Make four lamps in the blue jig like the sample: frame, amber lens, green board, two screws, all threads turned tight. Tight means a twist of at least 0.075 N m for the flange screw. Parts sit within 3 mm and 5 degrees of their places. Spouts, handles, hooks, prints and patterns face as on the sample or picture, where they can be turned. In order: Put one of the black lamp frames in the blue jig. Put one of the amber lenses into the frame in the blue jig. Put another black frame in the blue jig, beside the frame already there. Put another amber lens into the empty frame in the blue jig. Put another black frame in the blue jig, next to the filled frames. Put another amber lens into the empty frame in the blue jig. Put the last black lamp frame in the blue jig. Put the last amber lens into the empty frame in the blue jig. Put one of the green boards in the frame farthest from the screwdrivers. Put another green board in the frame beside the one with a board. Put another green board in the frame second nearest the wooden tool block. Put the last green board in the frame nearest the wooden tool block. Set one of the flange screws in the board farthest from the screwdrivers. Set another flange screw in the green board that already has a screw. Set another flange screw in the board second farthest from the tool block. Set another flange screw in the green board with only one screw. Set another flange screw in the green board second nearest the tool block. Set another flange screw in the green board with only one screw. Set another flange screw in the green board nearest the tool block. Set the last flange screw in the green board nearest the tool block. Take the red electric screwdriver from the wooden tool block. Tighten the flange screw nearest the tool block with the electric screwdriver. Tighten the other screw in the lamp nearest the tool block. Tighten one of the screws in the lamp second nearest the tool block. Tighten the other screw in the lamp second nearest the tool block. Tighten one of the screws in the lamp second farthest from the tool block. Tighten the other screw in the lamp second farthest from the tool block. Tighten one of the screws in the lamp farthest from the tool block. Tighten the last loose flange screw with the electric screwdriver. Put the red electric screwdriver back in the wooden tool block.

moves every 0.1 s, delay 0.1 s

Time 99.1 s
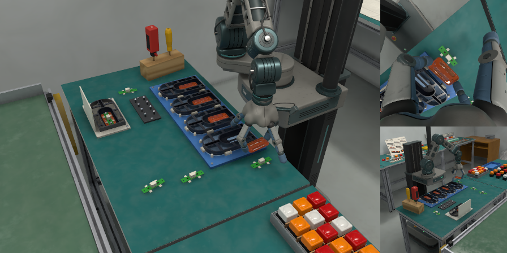C538 R553698483500600499417500444074t500454657i613500647m500547658r388500647e546588537

R474500539505509498500
R477501534507508497500
R483504525508506496500
R489507516508503496500
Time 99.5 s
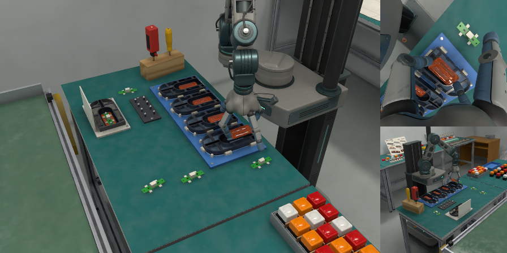C538 R543699499504600506411506456074t500454657i613500647m500547658r388500647e543585548

R494508507506501497500
R498507502
R499504500502500500500
R500501500501500500500
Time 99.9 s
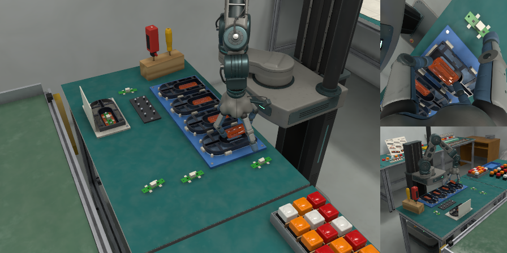C538 R541702502508599513410513458074t500454657i613500647m500547658r388500647e540587545

R500500500
hold
hold
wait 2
R500502501500498500500
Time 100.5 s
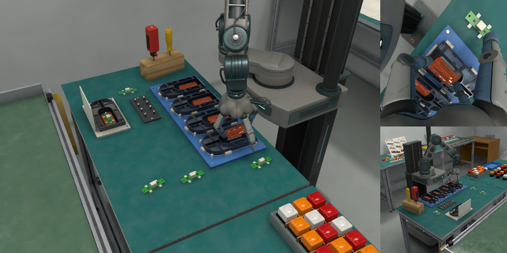C538 R541702502508599514410513458074t500454657i613500647m500547658r388500647e540587545

R500505501499496500500
R500510501499496499500
R500513501500497499500
R500512501500498500500
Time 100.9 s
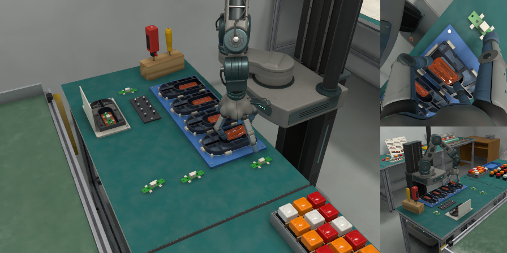C538 R541704503508599513412513454074t500454657i613500647m500547658r388500647e540587544

R500508500
hold
hold
hold
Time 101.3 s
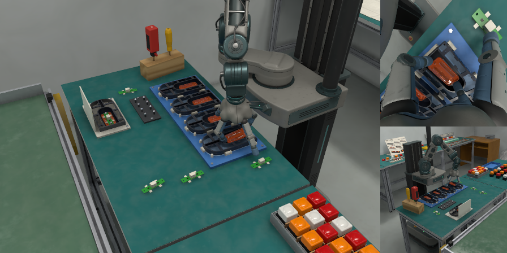C538 R541708503508599513413513453074t500454657i613500647m500547658r388500647e539589541

R500499500t500502500m500497500
Rt500501500m500501500
R500499500t500498500m500502500
Rm500502500
Rt500498500
